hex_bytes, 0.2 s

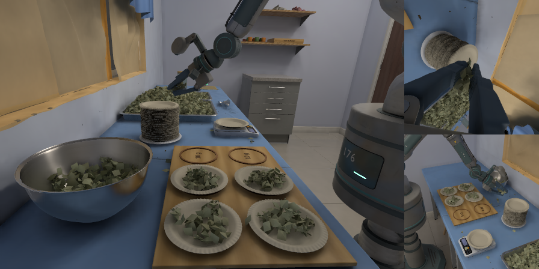R -105 120 838, -74 59 31, -55 -80 23, 11. Base. Camera 342, 1 33 94, 100 -3 0

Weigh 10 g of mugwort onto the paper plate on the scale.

6107AA78B803779869E0C800800800
